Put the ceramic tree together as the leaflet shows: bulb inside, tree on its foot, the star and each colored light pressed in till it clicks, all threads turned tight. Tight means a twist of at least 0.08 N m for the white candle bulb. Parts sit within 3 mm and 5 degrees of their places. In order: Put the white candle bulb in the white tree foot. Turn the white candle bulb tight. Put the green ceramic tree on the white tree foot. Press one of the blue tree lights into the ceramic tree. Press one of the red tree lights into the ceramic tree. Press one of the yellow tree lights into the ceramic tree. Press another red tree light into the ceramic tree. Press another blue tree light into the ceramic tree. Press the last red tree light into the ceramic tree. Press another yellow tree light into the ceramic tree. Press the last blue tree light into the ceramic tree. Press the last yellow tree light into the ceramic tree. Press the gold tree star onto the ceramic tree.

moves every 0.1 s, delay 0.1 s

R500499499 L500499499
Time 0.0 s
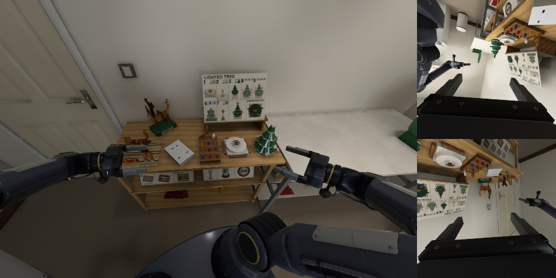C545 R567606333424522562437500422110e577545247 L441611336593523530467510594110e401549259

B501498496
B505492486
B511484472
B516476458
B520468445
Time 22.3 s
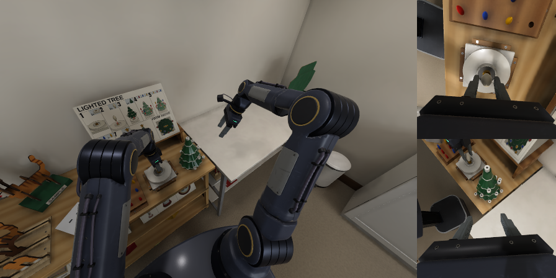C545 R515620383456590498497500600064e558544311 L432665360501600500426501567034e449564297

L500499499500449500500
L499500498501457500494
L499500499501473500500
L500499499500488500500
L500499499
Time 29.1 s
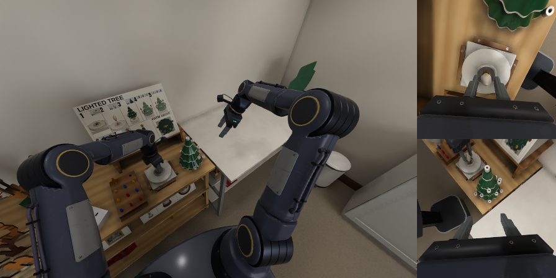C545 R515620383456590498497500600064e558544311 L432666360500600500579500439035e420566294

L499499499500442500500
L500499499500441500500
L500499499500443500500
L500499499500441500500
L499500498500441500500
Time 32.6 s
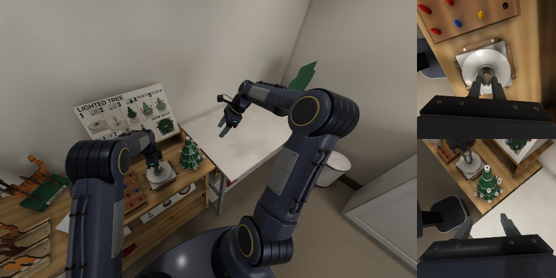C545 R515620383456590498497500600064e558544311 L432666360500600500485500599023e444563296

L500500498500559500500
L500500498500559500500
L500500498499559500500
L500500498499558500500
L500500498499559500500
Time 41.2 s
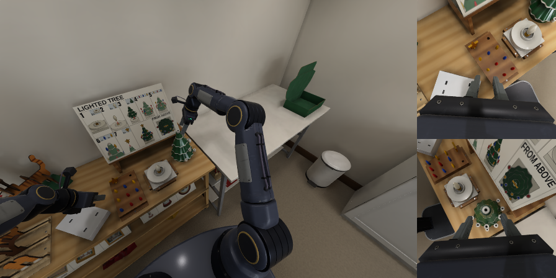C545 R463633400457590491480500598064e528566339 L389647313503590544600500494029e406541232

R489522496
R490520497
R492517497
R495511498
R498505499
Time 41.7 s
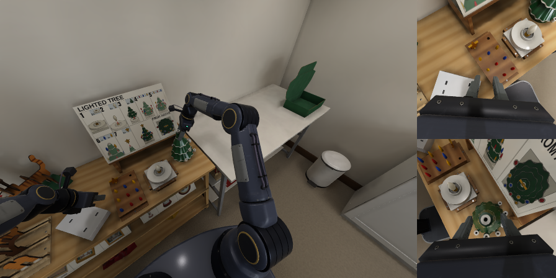C545 R458643399457590491480500598064e525569341 L389647313503590544600500494029e406541232

hold
hold
R501499499500500500460
R500499499500500500460
R500499499500500500460
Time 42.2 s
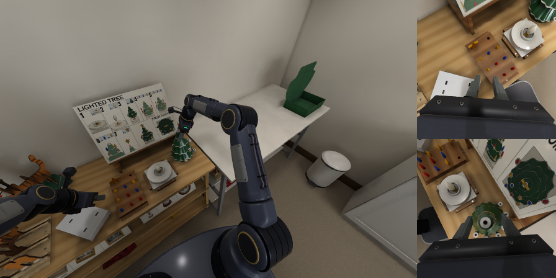C545 R458645399457590491480500598061e525570341 L389647313503590544600500494029e406541232

R501499499500500500460
R501499500500500500460
R501499500500500500490
R501498499500500500490
R502493498501500500490
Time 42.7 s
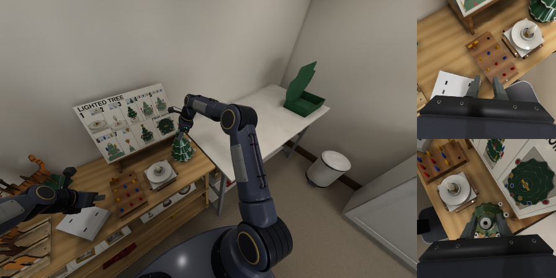C545 R457645399457590491480500598043e525570342 L389647313503590544600500494029e406541232

R504486495500502500500
R508478489500505501500
R511475483500507501500
R509473481500510500500
R502474481500513500500
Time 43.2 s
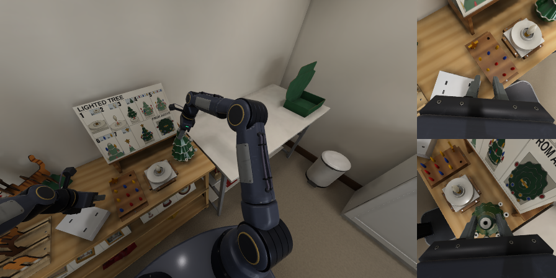C545 R461637394457590495488500599043e529563337 L389647313503590544600500494029e406541232

R494476484500516500500
R490478486500518500500
R488479488500519500500
R488481489500519501500
R489482489500519501500
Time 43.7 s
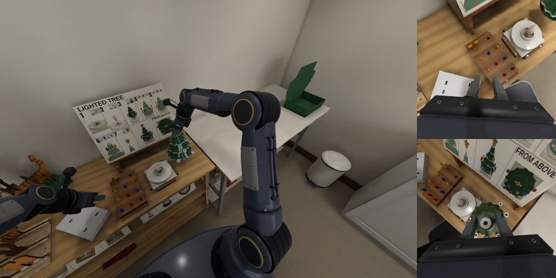C545 R457626387457590508519500598043e530551325 L389647313503590544600500494029e407541232

R489482489500519500500
R489482489500519500500
R489483489500519500500
R489484488500519501500e484490478
R489485488501519501500e483491478
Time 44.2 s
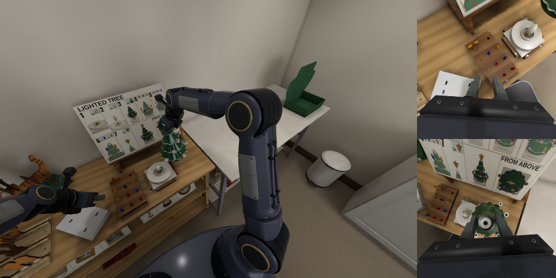C545 R450619382463590522552500585043e524544315 L389647313503590544600500494029e407541232

R489488487501519500500
R489490487500519500500
R488494487500519501500
R488496486500519501500
R489497485500519500500
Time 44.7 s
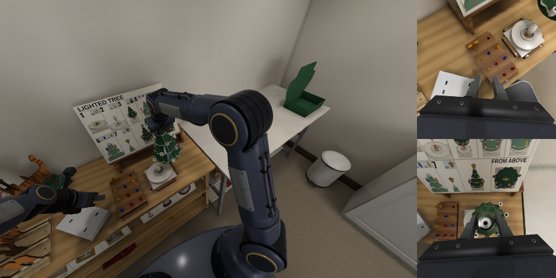C545 R444615376472590534578500562043e515540304 L389647313503590544600500494029e407541232

R488497485500519500500
R488497485500518500500
R489498485500518500500
R489498485500516501500
R490499486501514501500
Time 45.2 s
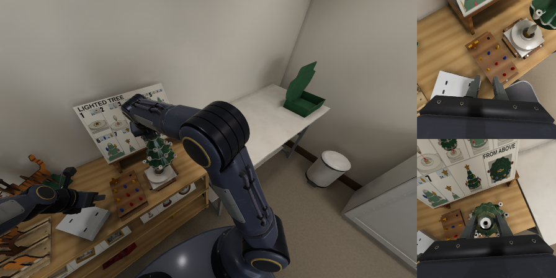C545 R437615368486590541594500533043e504542294 L389647313503590544600500494029e407541233

R491501486500512500500
R492504487500511500500
R495512489500508500500
R497519493501505500500
R500524497
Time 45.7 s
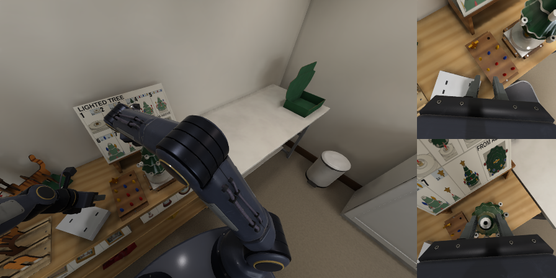C545 R432619362494590543599500514043e495545289 L389647313503590544600500494029e407541233

R501525498
R502521499
R502515498
R502506499
R502501499
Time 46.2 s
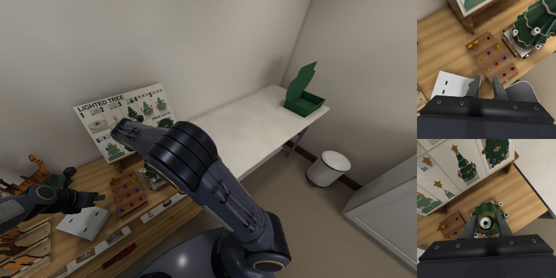C545 R432631362494590544599500513043e491547289 L389647313503590544600500494029e407541233

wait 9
R502497499
hold
hold
hold
R502500500
R503502501499501501500
R503503501
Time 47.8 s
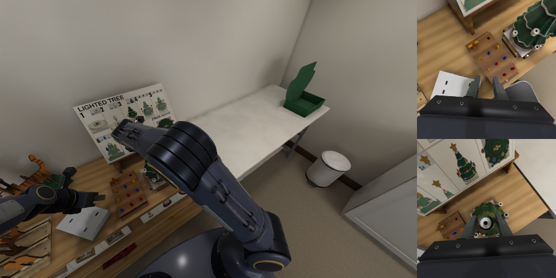C545 R432632362494590543599500513043e491548289 L389647313503590544600500494029e407541233

R502503500
R501504499
R501504498
R501503499
R501501499
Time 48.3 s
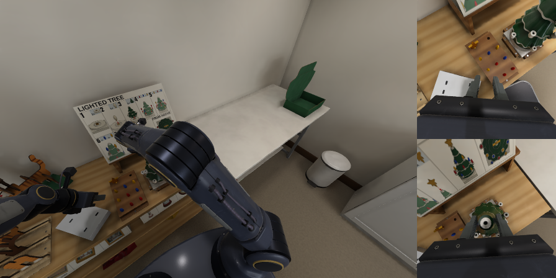C545 R433635362494590543599501513043e490548290 L389647313503590544600500494029e407541233

hold
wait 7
R502501500500500500520
hold
hold
hold
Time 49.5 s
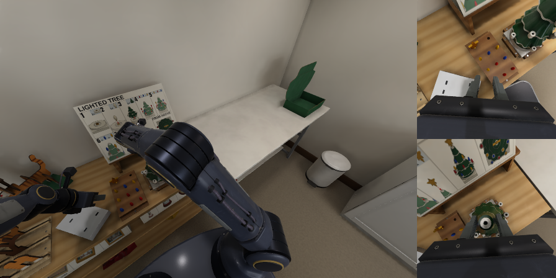C545 R432635362494590543599500513044e489549290 L389647313503590544600500494029e407541233

R501500500
hold
R501498498 L502500500
R502492496 L503504504500497500500
R502485493 L504509510500494500500
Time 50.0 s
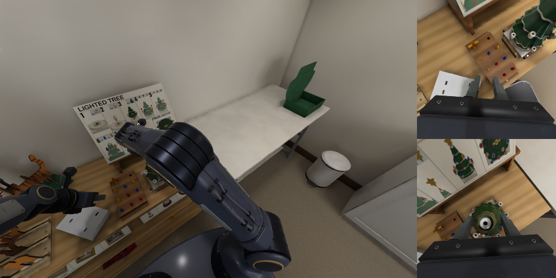C545 R433635362494590543599500513063e489549290 L389647313503590544600500494029e407541233

R503478490 L505513515500490500500
R504474488500499500500 L506515518501487500500
R508473487500497500500 L507516520501484501500
R515478489500495499465 L507516519500483501500
R526487493500490500500 L507516520500482500500
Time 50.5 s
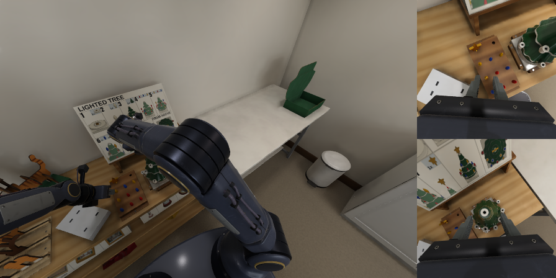C545 R435623357493590543599500515063e495544286 L392655322493590544599500516029e407542246

R536497498500485500500 L506516519501481500500
R540505502500483500500 L506516518501481501500
R539508504500483500500 L505516517501482501500
R538510506500482500500 L503517517501484501500
R539511507501481500500 L502517515500485501500
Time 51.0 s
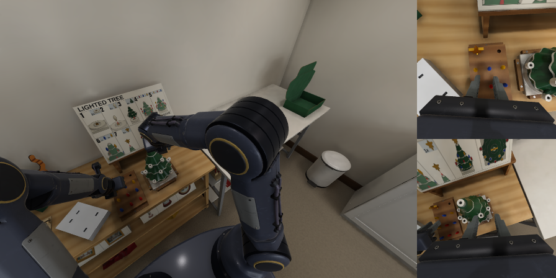C545 R452624357482590540591500542030e514536288 L394664332479589540588500547029e422544269

R538513507501481500500 L501515512500489500500
R537513507500482500500 L500512508500493500500
R537512507500483500500 L500507504
R538512507500482500500
R538513507500481500500
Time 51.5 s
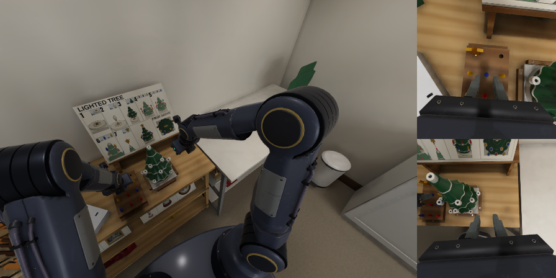C545 R472631361469590532572500569028e535534296 L394671337473589536581500559029e432550282

R538513507500481500500
R537513507500482501500
R537513507501482501500
R535513506501483500500
R530510505500485500500
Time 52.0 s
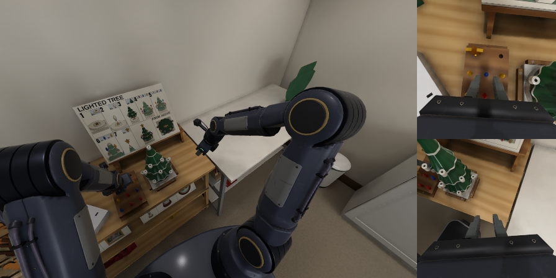C545 R491638365459589521546500589028e550538302 L394670337473589536581500559029e431550282

R522507504500489500500
R515505502500492500500
R508503500
hold
R500499499
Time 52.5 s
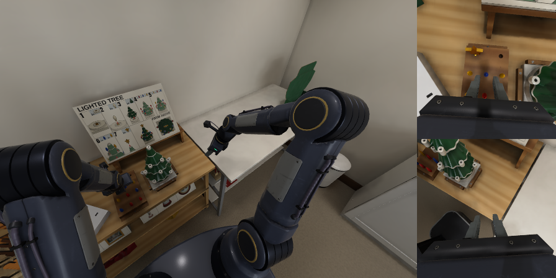C545 R500641367457589514532500595028e555540305 L394670337473589536581500559029e431550282

hold
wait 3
R499500499
hold
hold
hold
